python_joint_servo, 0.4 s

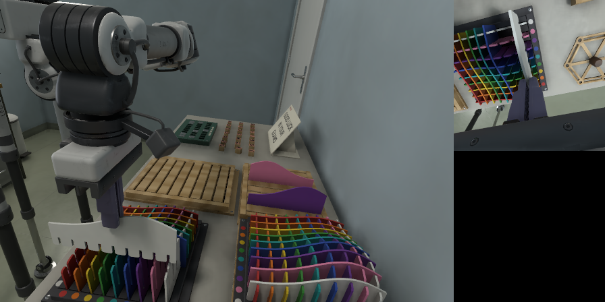R joints -2 109 88 94 71 91 -93, 602 -381 153, 0 0 -100, 1 -100 0, 2. Torso joints 568. Base. Camera 768 -636 397, -6 90 -43, 99 11 10
arm.servo_j([-0.041, 1.894, 1.531, 1.641, 1.244, 1.590, -1.619])
arm.gripper.move(0.002)
torso.move(0.568)
base.move(0.000, 0.000, 0.000)

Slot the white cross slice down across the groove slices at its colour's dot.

arm.servo_j([-0.043, 1.857, 1.573, 1.675, 1.285, 1.543, -1.637])
arm.gripper.move(0.000)
